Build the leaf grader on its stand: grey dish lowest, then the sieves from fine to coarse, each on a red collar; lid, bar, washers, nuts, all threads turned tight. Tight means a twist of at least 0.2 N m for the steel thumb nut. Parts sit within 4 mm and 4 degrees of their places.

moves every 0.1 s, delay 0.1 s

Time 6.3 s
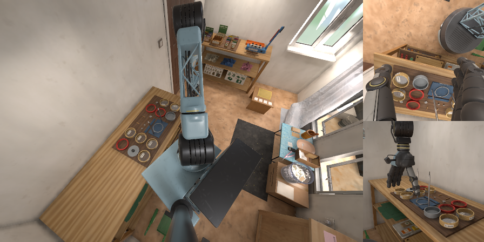C559 R525731426500600500475500403152t500408676i530590678m500590678r470590678e510551400 E454559

R500520500e501520500
R500520500e500520500
R500519500e500519499
R500520500e500520499
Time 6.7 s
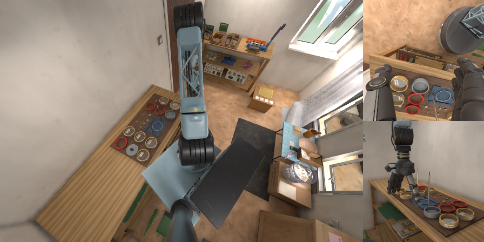C559 R525731426500600500475500403152t500408676i530590678m500590678r470590678e510551400 E454559

R500521500e500521500
R500520500e500520500
R500517500e499518498
R500512500e497513496
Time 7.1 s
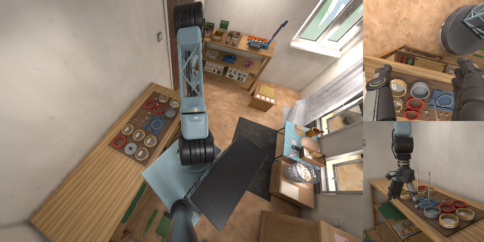C559 R525731426500600500475500403152t500408676i530590678m500590678r470590678e510551400 E454559

hold
hold
R500500500
hold
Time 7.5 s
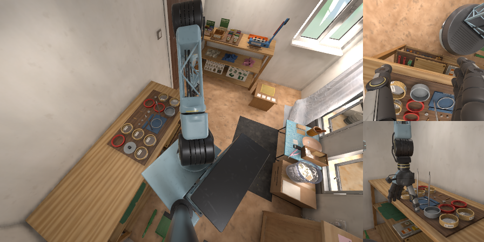C559 R525729426500600500475500403152t500408676i530590678m500590678r470590678e509549398 E454559

hold
hold
hold
hold
Re498501497
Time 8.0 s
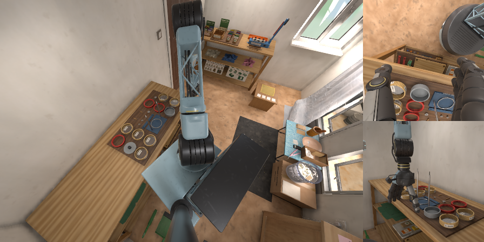C559 R525730426500600500475500403152t500408676i530590678m500590678r470590678e509549399 E454559

Re496501495
R500499499e495502493
Re495502493
Re494503493
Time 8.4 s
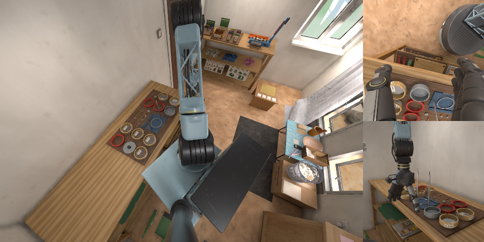C559 R525727426500600500475500403152t500408676i530590678m500590678r470590678e508547397 E454559

Re494503492
Re493504490
R500499500e492505489
Re492505488
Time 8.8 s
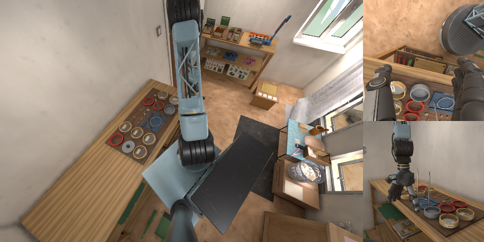C559 R525720426500600500475500403152t500408676i530590678m500590678r470590678e506542393 E454559

Re492506487
Re491507486
Re491507486
Re492507486
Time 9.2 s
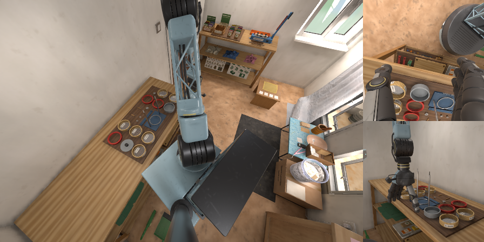C559 R525711426500600500475500403152t500408676i530590678m500590678r470590678e502536388 E454559

R500500500e492508486
Re493508485
Re493509485
Re493509485
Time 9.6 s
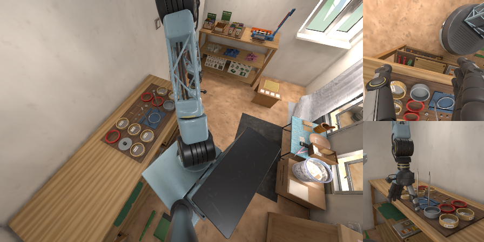C559 R525702426500600500475500403152t500408676i530590678m500590678r470590678e500530381 E454559

Re494509485
Re495509485
Re495510485
Re495510485
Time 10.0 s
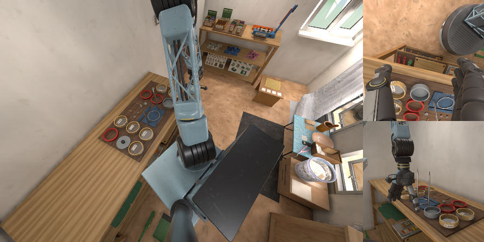C559 R525693426500600500476500403152t500408676i530590678m500590678r470590678e497524375 E454559

Re496510485
Re497510485
Re498511485
Re498511485
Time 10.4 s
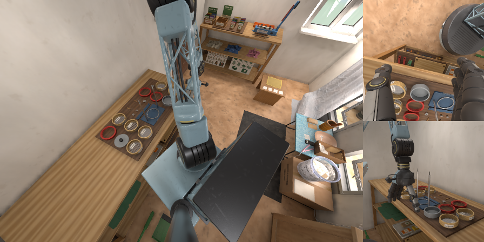C559 R525684426500600500476500403152t500408676i530590678m500590678r470590678e496519368 E454559

Re498510487
Re499509489
Re500508491
R500501500e500507493
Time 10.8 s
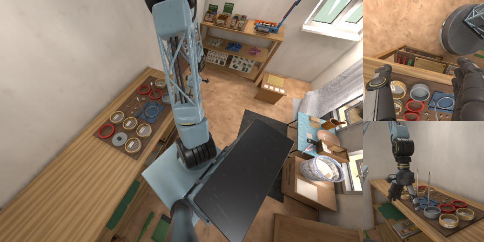C559 R525676426500600500475500403152t500408676i530590678m500590678r470590678e495516362 E454559

Re499505494
hold
R500501500e500503497
Re500503498
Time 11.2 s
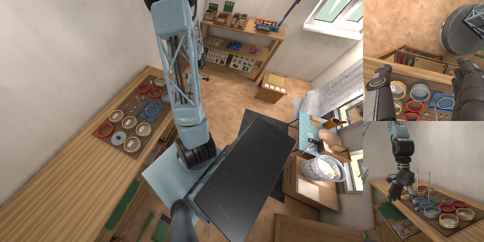C559 R525673426500600500475500403152t500408676i530590678m500590678r470590678e495515359 E454559

hold
hold
hold
E502499
E519492
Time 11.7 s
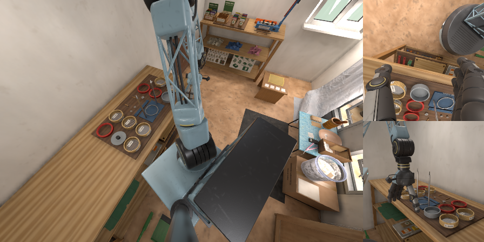C559 R525672426500600500475500403152t500408676i530590678m500590678r470590678e495515358 E455559

E548481
E579469
E596462
E591464
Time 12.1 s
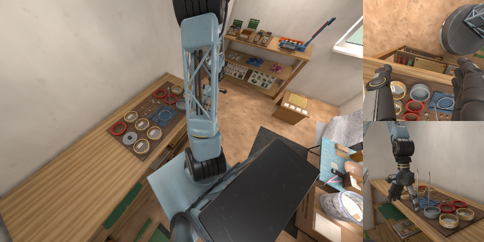C554 R564673416500600500456500410152t500408676i530590678m500590678r470590678e521516356 E467554

E565474
hold
hold
hold
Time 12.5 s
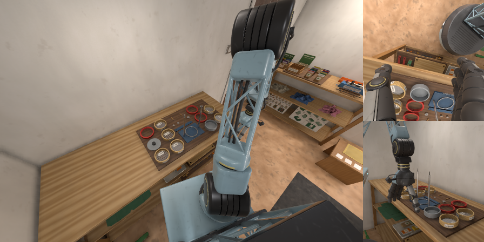C548 R609675392500600500434500425152t500408676i530590678m500590678r470590678e551517345 E482548

hold
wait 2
R496502503500495500500e495502504
R493503507500490500500t500504500i500496500m500496500r500496500e492504507
R489505511500485500500t500507500i500493500m500493500r500493500e494504506
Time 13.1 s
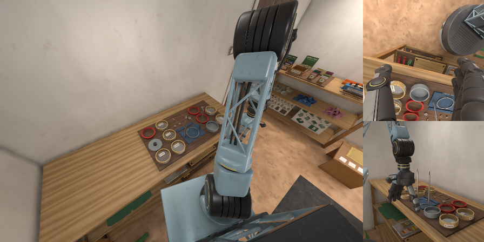C548 R611675390500600500435500424152t500408676i530590678m500590678r470590678e552517345 E483548

R488505512500482500500t500510500i500490500m500490500r500490500
R488506513500482500500t500510499i500490499m500490499r500490499
R487506513500482500500t500509499i500491499m500491499r500491499
R487506513500481500500t500507500i500496500m500496500r500496500
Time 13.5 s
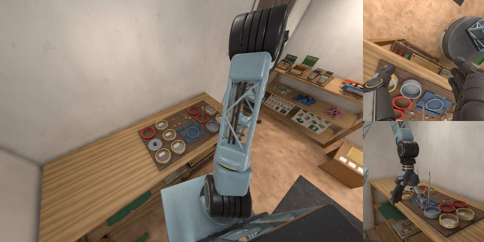C548 R606677395500600499455499411139t500418676i530579678m500579678r470579678e550519348 E483548

R487506513501481500500t500499500i500497500m500497500r500497500
R487507513501481500500t500499500
R487506513500481500500t500501500
R486506513500482500500i500498500m500498500r500498500
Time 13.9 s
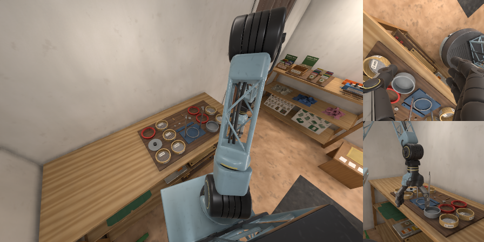C548 R600680401500600500483500401130t500421676i530574678m500574678r470574678e551520349 E483548

R486506513500482501500t500509501i500495501m500495501r500495501
R487506512500481501500t500501500i500500501m500500501r500500501
R487506513501481500500i500501500m500501500r500501500
R487506513501482500500t500498499
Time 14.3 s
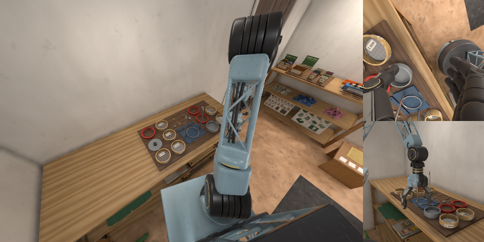C548 R595682406500600499508499400122t500426677i530571678m500571678r470571678e551522352 E483548

R487506513500482500500
R487506513500481500500e505504505
R487506513500481500500
R488506513501482500500
